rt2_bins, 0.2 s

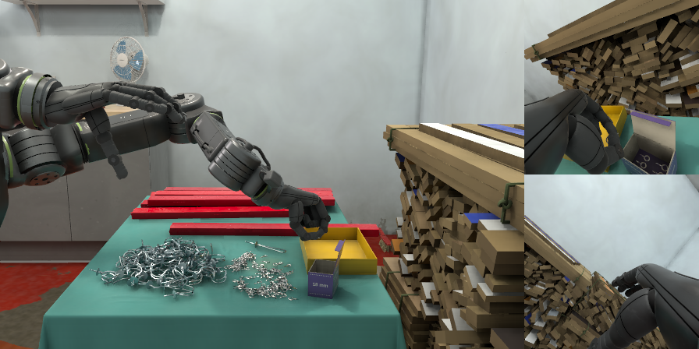R 568 151 1013, 50 47 -73, 53 50 68, 81, tips 13 -10 103, 18 89 104, 3 90 105, -11 90 102, -24 88 86. L 556 498 803, 41 12 -91, -10 -98 -17, 0, tips 15 -33 90, 16 -42 91, 5 -37 56, -8 -35 50, -18 -34 45. Camera 1090 -184 1103, -69 70 -21, 71 70 0

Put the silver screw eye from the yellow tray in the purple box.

0 128 128 128 128 128 128 0 128 128 128 128 128 128 128 128 128 128 128 128 128 128 128 129 124 129 129 127 127 253 128 128 128 128 128 128 128 128 127 128 128 128 128 128 128
